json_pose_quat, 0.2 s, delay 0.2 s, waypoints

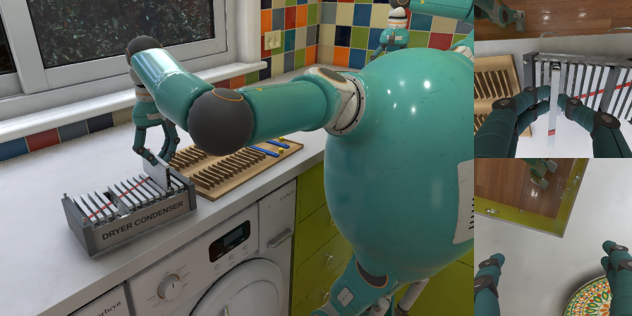R 311 -348 201, 1 1 -100, 84 54 1, 126, tips 0 -75 146, 12 74 147, -12 74 147. L 232 531 153, 7 -2 -100, -14 99 -3, 5, tips 0 13 145, 12 -9 146, -12 -10 146. Base. Camera -514 767 525, 77 -46 -45, -52 -85 -3
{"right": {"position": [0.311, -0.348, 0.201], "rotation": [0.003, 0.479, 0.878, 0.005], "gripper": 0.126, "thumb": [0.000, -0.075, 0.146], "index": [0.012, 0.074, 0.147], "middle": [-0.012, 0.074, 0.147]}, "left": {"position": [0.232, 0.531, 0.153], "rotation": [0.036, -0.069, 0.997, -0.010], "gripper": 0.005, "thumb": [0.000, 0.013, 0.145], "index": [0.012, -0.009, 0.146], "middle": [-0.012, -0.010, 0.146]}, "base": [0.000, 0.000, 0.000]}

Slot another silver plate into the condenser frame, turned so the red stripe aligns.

{"right": {"position": [0.311, -0.347, 0.202], "rotation": [0.002, 0.479, 0.878, 0.005]}, "left": {"position": [0.232, 0.530, 0.142], "rotation": [0.038, -0.069, 0.997, -0.010], "gripper": 0.000, "thumb": [0.000, 0.000, 0.139], "index": [0.012, 0.000, 0.142], "middle": [-0.012, -0.001, 0.142]}}
